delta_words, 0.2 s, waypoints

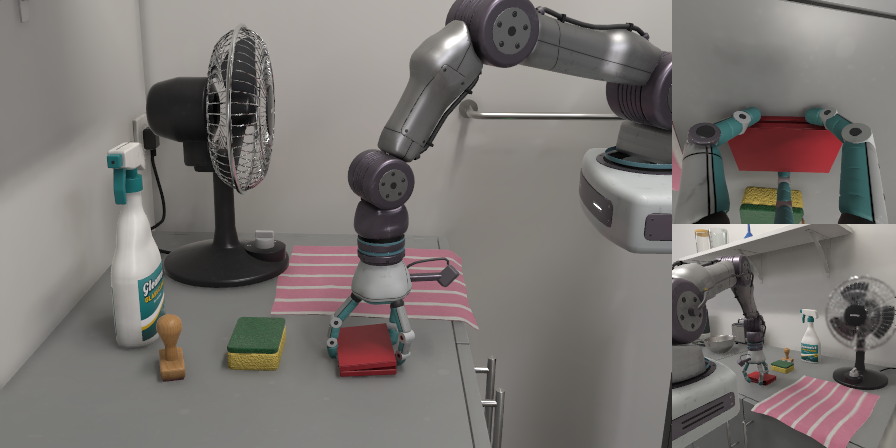R 59 492 982, 2 100 1, -43 2 -90, 70, tips 0 -33 122, 27 15 122, -53 31 121. Camera 504, 0 31 95, 100 0 0

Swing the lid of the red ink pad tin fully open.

R right 20 up 10 away 2 tipaway 4 tipright 8 close 16t500518495i473485488m554469486
